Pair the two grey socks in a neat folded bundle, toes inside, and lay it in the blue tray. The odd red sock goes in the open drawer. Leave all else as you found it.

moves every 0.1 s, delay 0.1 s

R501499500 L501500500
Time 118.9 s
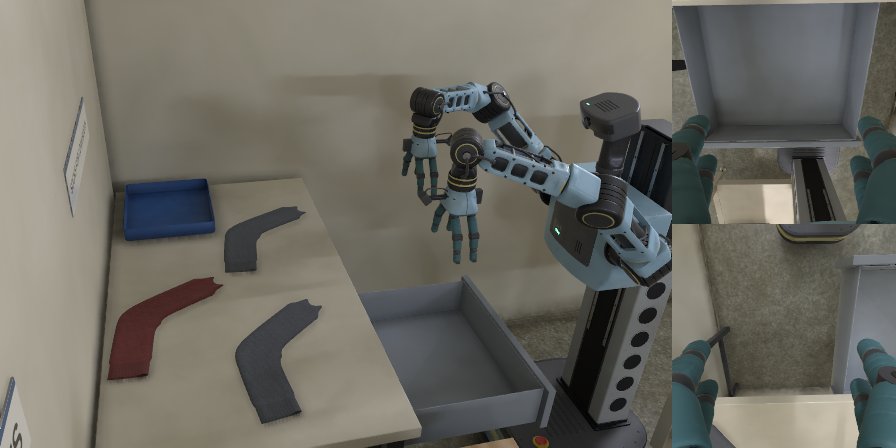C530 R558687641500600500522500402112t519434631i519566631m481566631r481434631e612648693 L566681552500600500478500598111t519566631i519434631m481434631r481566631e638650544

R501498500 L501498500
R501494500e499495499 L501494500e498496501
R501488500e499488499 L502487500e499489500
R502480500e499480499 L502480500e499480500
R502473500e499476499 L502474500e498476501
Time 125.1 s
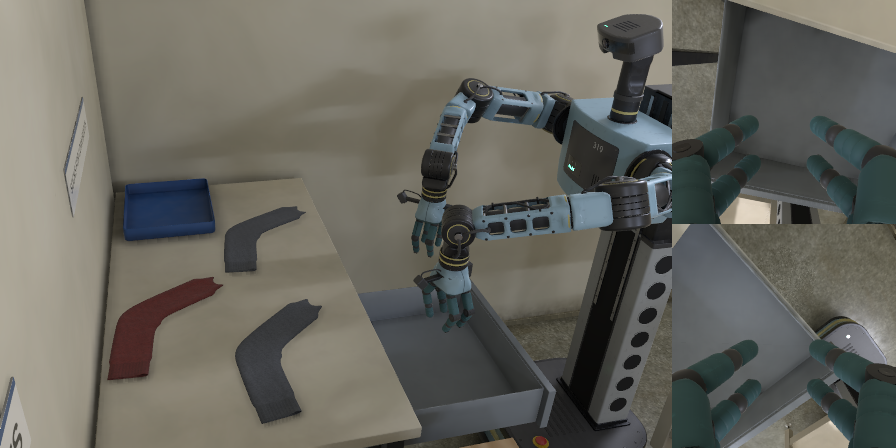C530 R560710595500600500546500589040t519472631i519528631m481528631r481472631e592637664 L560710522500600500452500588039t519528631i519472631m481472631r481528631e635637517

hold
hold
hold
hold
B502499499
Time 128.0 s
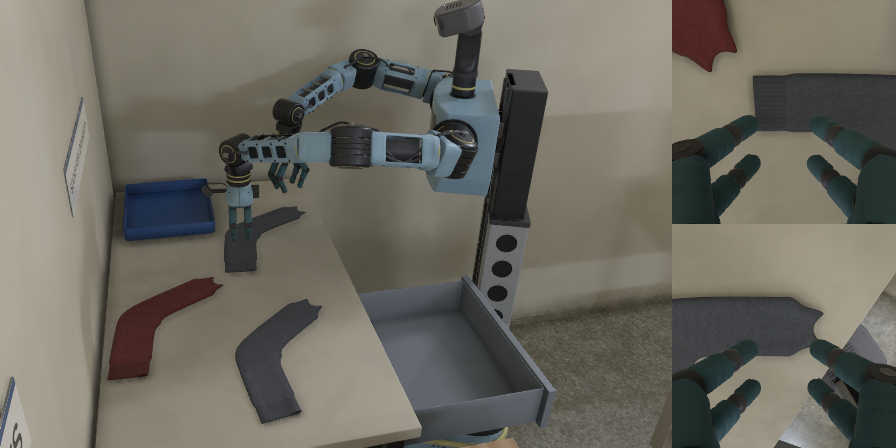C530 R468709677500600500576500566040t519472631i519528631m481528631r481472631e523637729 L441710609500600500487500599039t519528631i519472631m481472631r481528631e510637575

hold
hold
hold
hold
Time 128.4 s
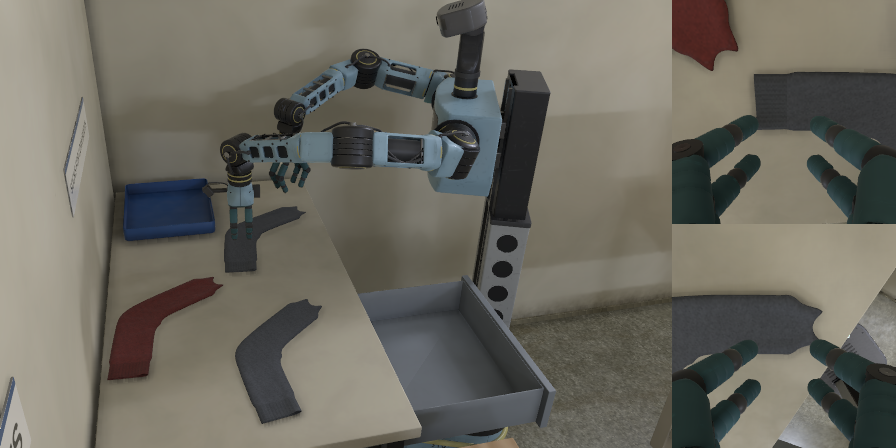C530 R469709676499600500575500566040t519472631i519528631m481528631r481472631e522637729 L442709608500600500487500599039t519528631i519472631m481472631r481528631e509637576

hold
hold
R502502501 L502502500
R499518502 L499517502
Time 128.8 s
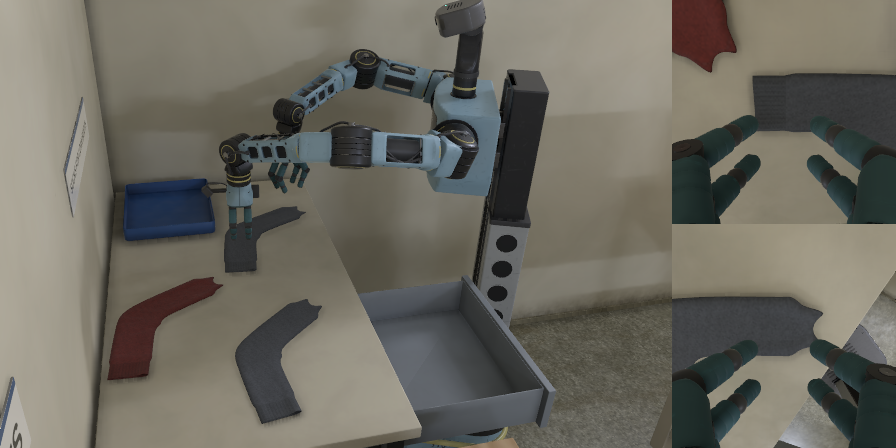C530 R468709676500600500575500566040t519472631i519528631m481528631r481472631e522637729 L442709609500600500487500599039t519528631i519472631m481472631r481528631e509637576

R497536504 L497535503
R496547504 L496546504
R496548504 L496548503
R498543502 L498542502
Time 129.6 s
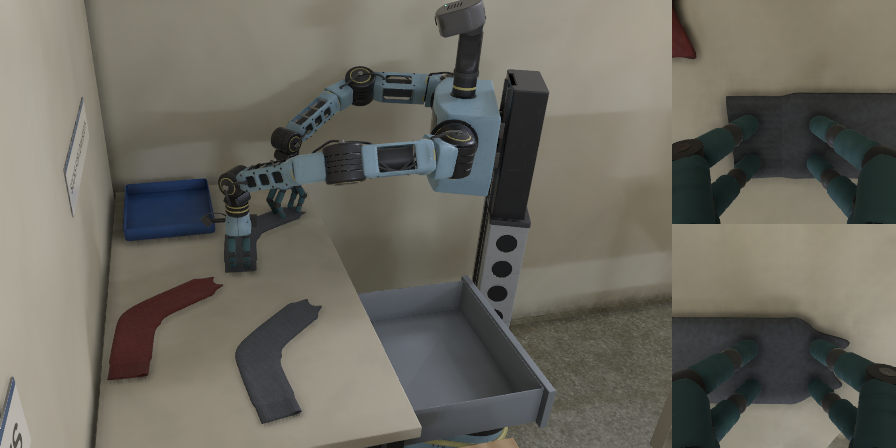C530 R466732678500600500575500566040t519472631i519528631m481528631r481472631e521649726 L440732610500600500487500599039t519528631i519472631m481472631r481528631e506649581

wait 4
Rr500500501 Lt500501500
Rt500501500 Lt500499500i500502500m500502500r500498500
R501500500500501500500t500512497i500482496m500482496r500518496 L501500502t500490497i500515496m500515496r500485496
Rt500523492i500466487m500466487r500534486 L502500503t500480494i500529490m500529490r500471490
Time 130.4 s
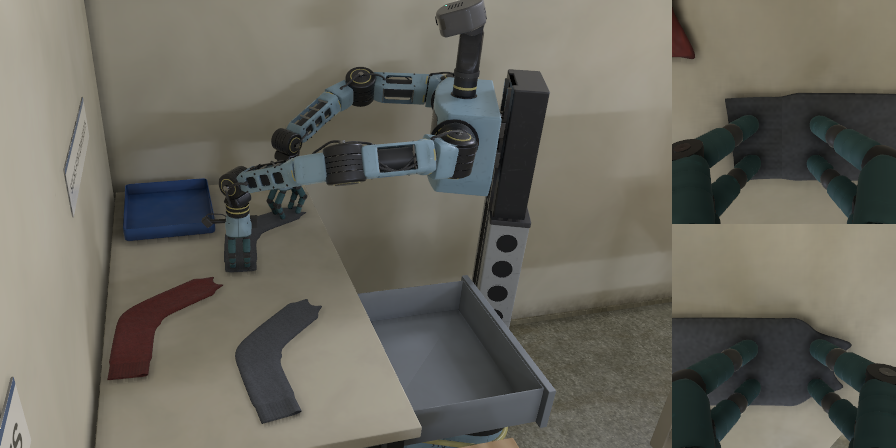C530 R467732678499600500575500566039t519473631i519528631m481528631r481472631e521650726 L440732610500600500487500599038t519527631i519473631m481473631r481527631e506649581

R501499499t500533484i500454473m500454473r500546472 L502499504t500471487i500541477m500541477r500458477
R500499498t500527487i500464476m500464476r500536476 L502498504t500472486i500538474m500538474r500462474e498498506
R499498498t500516494i500480489m500476486r500524486 L501498505t500482492i500523486m500526484r500474484
R498499498t500510497i500489495m500482491r500519491 L501498505t500487496i500518492m500520490r500480490
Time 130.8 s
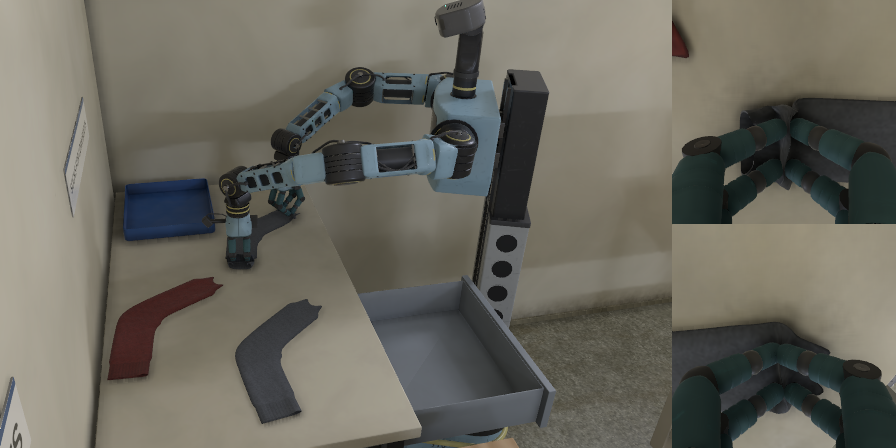C530 R466732677500600500576500565000t519492626i519501623m481507626r481492626e520650725 L440732611500600500487500599000t519510626i519494625m481493625r481508626e506649582

R498499498t500509497i500490496m500483492r500517492 L501499505i500518491
R498499498t500512495i500486493m500479489r500521489 L501499504t500482491i500524485m500526484r500474484
R498499498t500514494i500483491m500477487r500523487 L501499504t500479489i500527482m500529481r500471481
R498499498t500497503i500505504m500501502r500500502 L501499505t500477487i500530478m500532477r500468477
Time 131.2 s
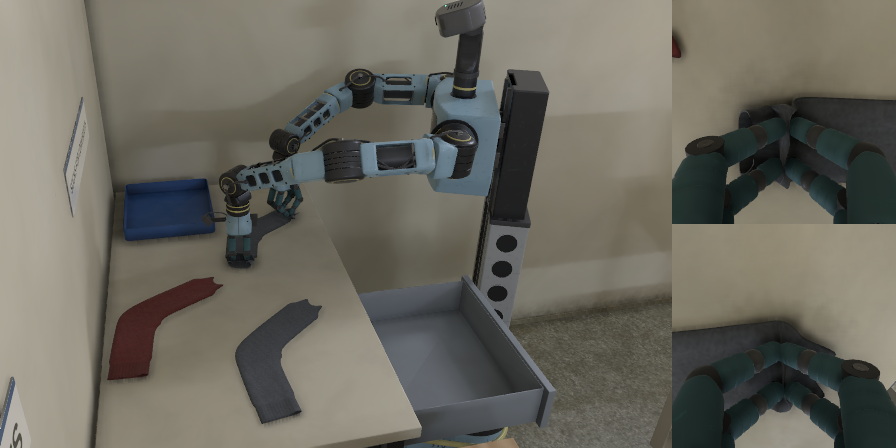C530 R465732676500600500576500565000t519492627i519503625m481508627r481492627e520651724 L440732612500600500487500599000t519510628i519494626m481493627r481508627e505649583

R499500498t500507497i500490496m500485493r500515493 L501499505t500476486i500532476m500534474r500466474
R499500498t500499503i500505505m500508503r500492503 L501499505t500475484i500533474m500535472r500465472
R498500498 L501499505
R498499498t500500502i500503504 L501499505
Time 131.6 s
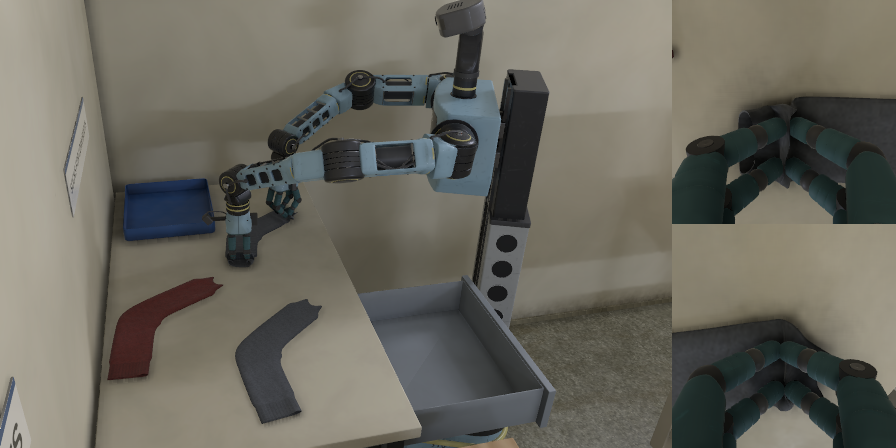C530 R464732675500600500576500565000t519491630i519505628m481509629r481491629e520651722 L439732613500600500487500599000t519510628i519494626m481493627r481508627e505649584

R499498498t500504501i500499502 L501497504
R500494499t500504500i500497501 L501493502
R501482500t500505500i500495500 L501481501
R501469501t500506500i500494500 L502468501
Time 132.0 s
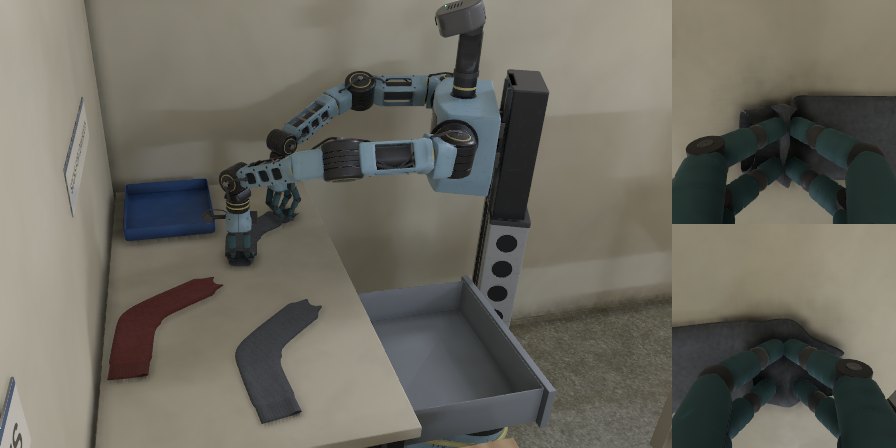C530 R463731674500600500576500565000t519493632i519507632m481515631r481485631e520652721 L439731614500600500487500599000t519510628i519494626m481493627r481508627e505649584

R501455501t500506499i500493499 L502455502
R501447500t500513493i500480489m500483493r500518493 L502447502e503476497
R501443500t500525483i500463472m500465480r500535480 L502443502e504474499
R501446500t500533474i500454455m500458467r500542466 L502446501
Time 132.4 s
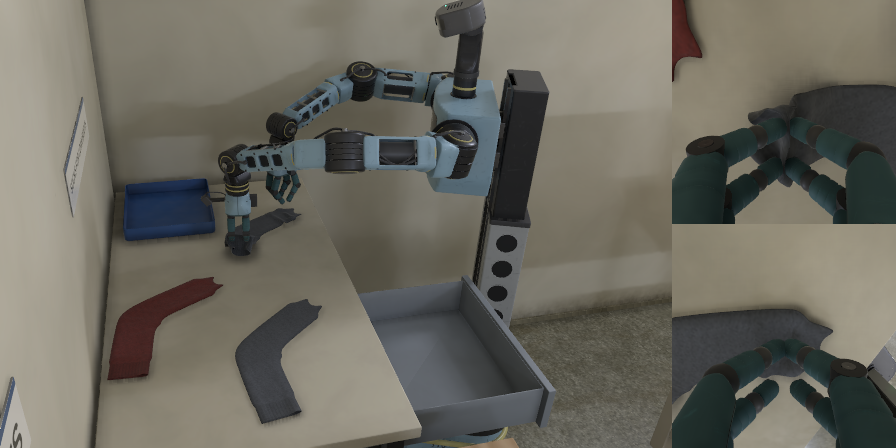C530 R463717674499600500576500565000t519495632i519506633m481508628r481493628e521645723 L439717615500600500487500599000t519510628i519494626m481493627r481508627e506643582

R501462501500500499500t500531475i500456457m500465471r500534471 L502461501
R501480501t500530476m500466472
R501493501t500527480i500459462m500470476r500531476
Rt500521485i500465471m500477483r500524483
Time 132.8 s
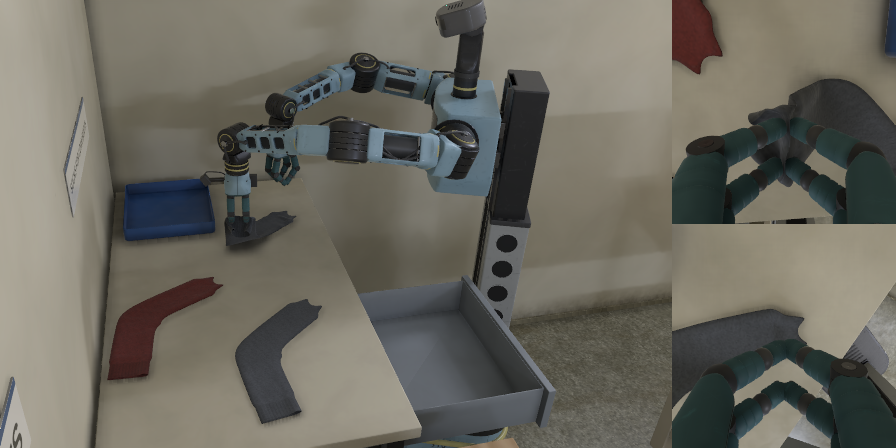C530 R463705674500600500576500565000t519497630i519505632m481505627r481495627e521638723 L440705615500600500487500599000t519510628i519494626m481493627r481508627e508636581

Rt500515490i500473480m500485490r500516490
Rt500509494i500482488m500493496r500507496
Rt500503498i500492495m500503500r500497500
Rt500500499i500498498m500507502r500492502
R501503500500499500500t500500499m500507502
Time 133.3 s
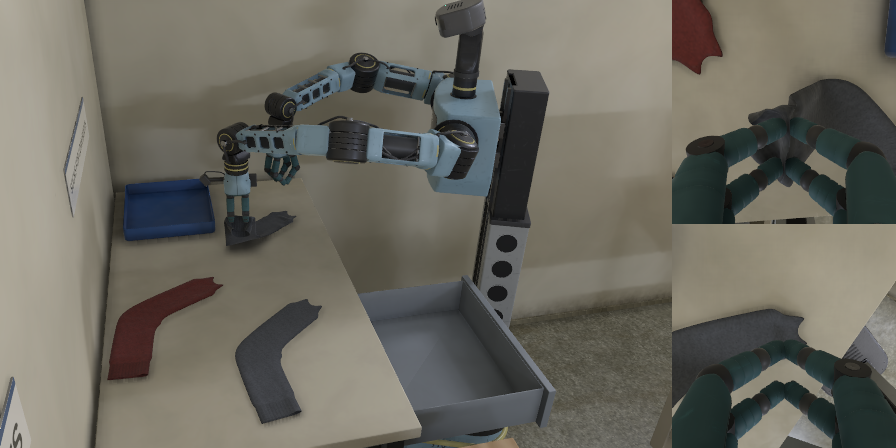C530 R463705674500600500576500565000t519495630i519506631m481507627r481494628e521638723 L439705615500600500487500599000t519510628i519494626m481493627r481508627e508636581

R500518495500494500500t500496500i500502499m500507502r500493502
R499534489500489500500t500490501i500509500m500506502r500494502 L501499501
R498545486500487501500t500477501i500524501m500516502r500484502
R499548487500488501500t500487501i500514501m500507502r500493502
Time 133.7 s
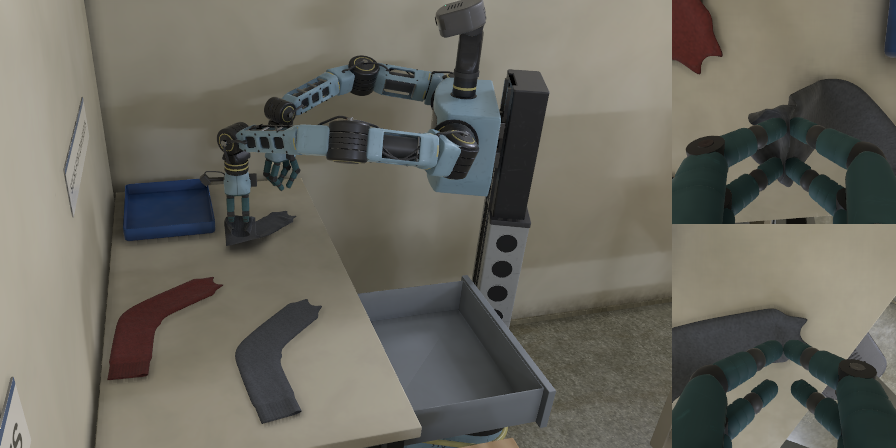C530 R463709673500600500573500569003t519490630i519509630m481514629r481486630e521641721 L439705615500600500487500599000t519510628i519494626m481493627r481508627e508636581

R500544491500491501500t500486500i500516500m500512501r500488501
R501539495t500494500i500508500m500507500
R501535499i500505500
R501531500t500499500m500502500r500498500
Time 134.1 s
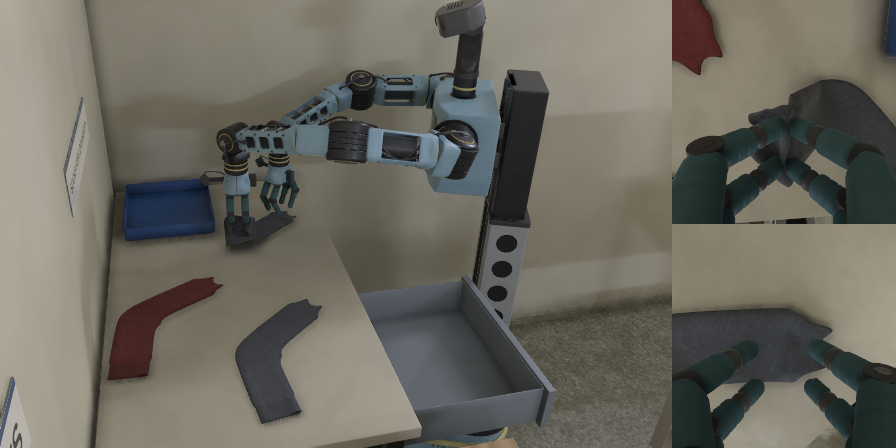C530 R462725669500600501564499577041t519471631i519528631m481527631r481474631e520650716 L439705615500600500487500599000t519510628i519494626m481493627r481508627e507636581

R502521501t500501500
R502511501
Ri500498500m500498500r500502500
Rt500504499i500491498m500492498r500509498
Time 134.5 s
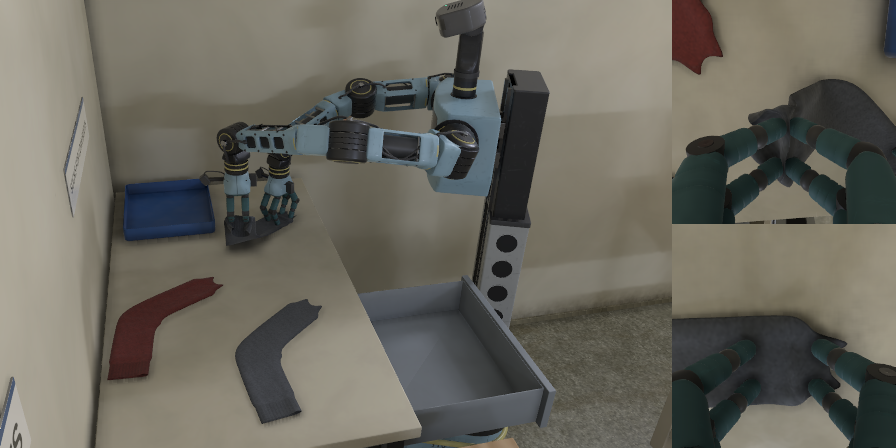C530 R462732669500600500564500577043t519471631i519529631m481529631r481472631e520655714 L439705615500600500487500599000t519510628i519494626m481493627r481508627e507636581

Rt500509498i500485496m500486496r500515496
Rt500509498i500484496m500486496r500515496
Ri500491499m500492499r500508499
Rt500502501i500498501m500498501r500502501
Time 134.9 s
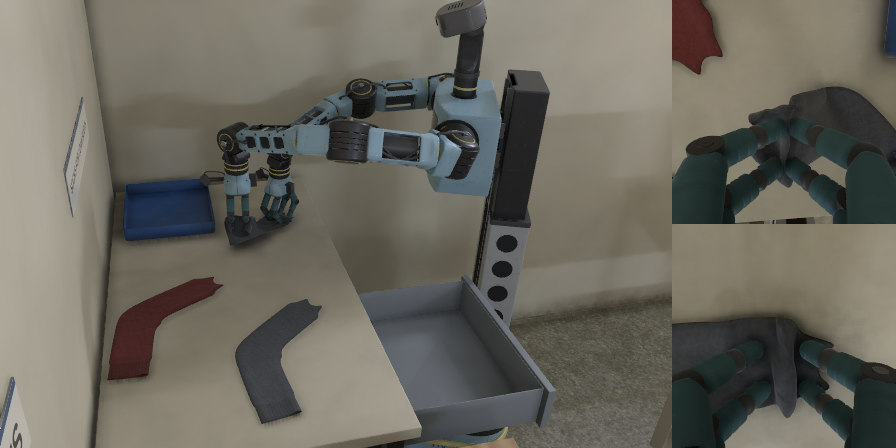C530 R462732669500600500564500577024t519478629i519518628m481518628r481483628e520655714 L439705615500600500487500599000t519510628i519494626m481493627r481508627e507636581

R502501501i500502502m500501502r500499502
R501500500t500497502i500506502m500505502r500495502
R500500499i500507502m500507502r500493502
R500500499i500507502m500507502r500492502
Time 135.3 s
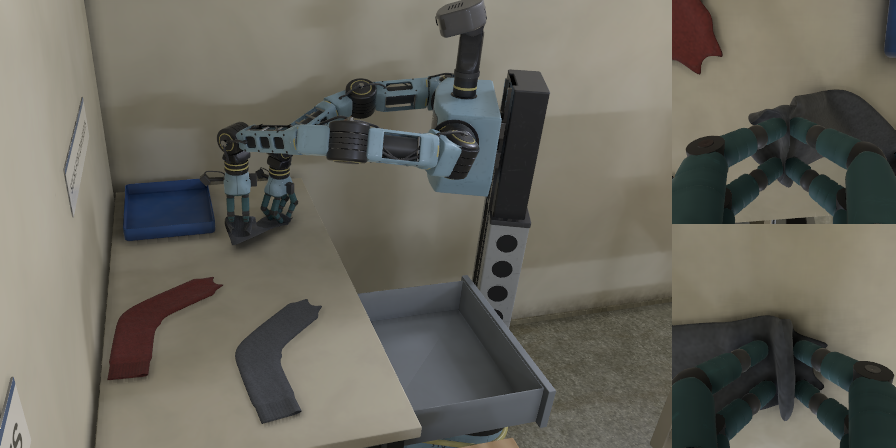C530 R462732669499600500564500577019t519480630i519516629m481516629r481485629e520655714 L439705615500600500487500599000t519510628i519494626m481493627r481508627e507636581

R500500498t500501500i500498500m500499500r500501500
R500501498t500508498i500486496m500487496r500513496
R499501498t500518493i500472487m500472487r500528487
R499500498t500527486i500462475m500462475r500538475
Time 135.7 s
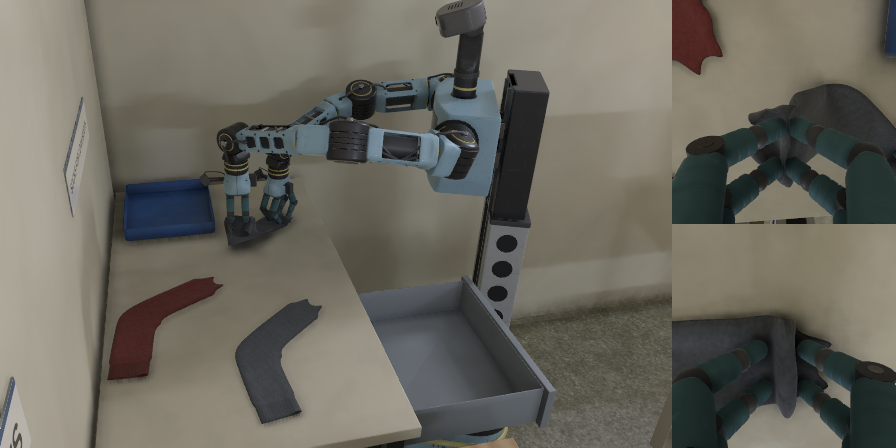C530 R461732668500600500564500577012t519484629i519512628m481513628r481488628e521656711 L439705615500600500487500599000t519510628i519494626m481493627r481508627e507636581

R499499498t500525486i500466475m500465474r500535474
R500499498t500523488i500469477m500465475
R500499498t500523487i500468476m500465474
R499499498t500524486i500468474m500464472r500536472
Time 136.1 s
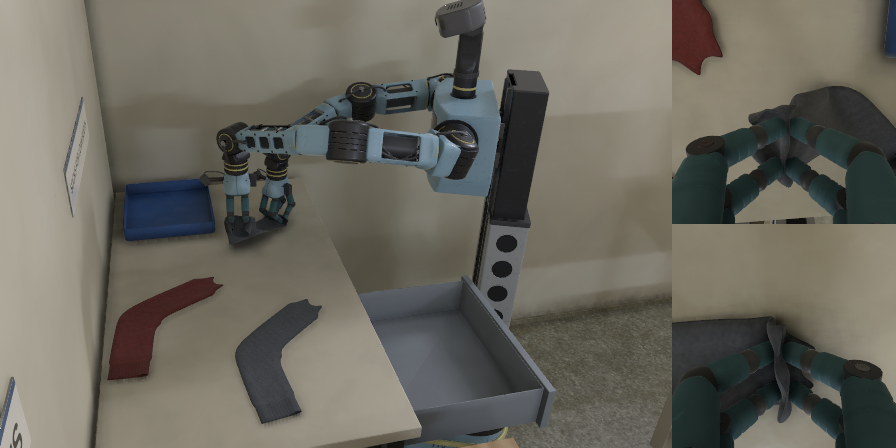C530 R460732667500600500564500577000t519489627i519505626m481509627r481492627e521657710 L439705615500600500487500599000t519510628i519494626m481493627r481508627e507636581

R499499498i500467474
R499499498
R500499498
R500499499
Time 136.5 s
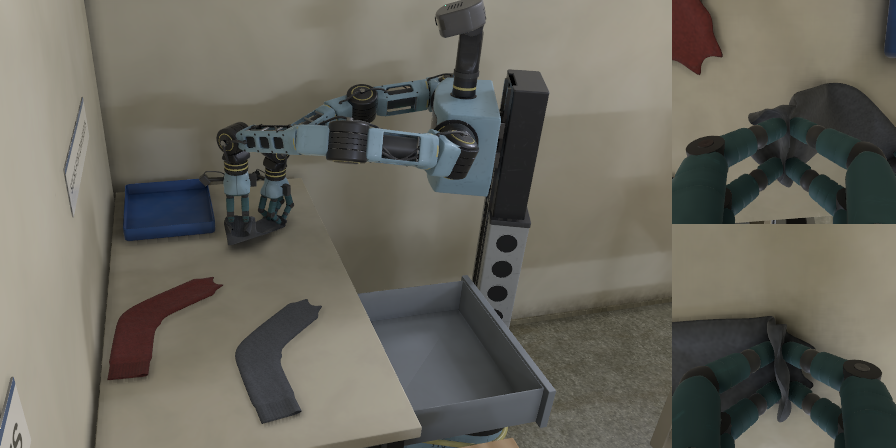C530 R459732666500600500564500577000t519489627i519505626m481509627r481492628e521657707 L439705615500600500487500599000t519510628i519494626m481493627r481508627e507636581

R501498499
R501497500
R503488503499501500500
R505474509499504500500
